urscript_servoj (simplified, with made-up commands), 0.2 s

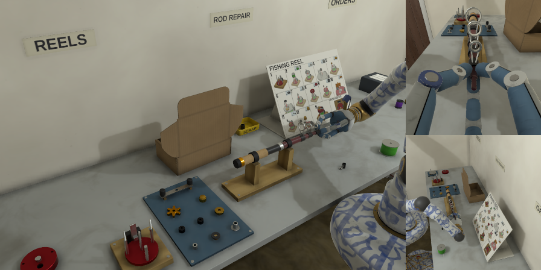R joints 69 53 18 95 44 99 -26, 403 -167 109, 25 96 -8, 83 -26 -50, 5, tips 0 -10 147, 10 6 148, -8 4 146. Torso joints 437. Base. Camera -7 865 703, 60 -62 -51, -73 -69 -1
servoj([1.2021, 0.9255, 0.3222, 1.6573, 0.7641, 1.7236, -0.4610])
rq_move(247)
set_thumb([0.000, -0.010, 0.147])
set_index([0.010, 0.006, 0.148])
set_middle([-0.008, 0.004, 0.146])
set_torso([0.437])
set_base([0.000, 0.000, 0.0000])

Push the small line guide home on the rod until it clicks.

servoj([1.2083, 0.9199, 0.3422, 1.6773, 0.7616, 1.6983, -0.5359])
rq_move(255)
set_thumb([0.000, -0.004, 0.144])
set_index([0.002, 0.000, 0.144])
set_middle([-0.002, 0.001, 0.143])
set_base([0.000, 0.000, 0.0002])
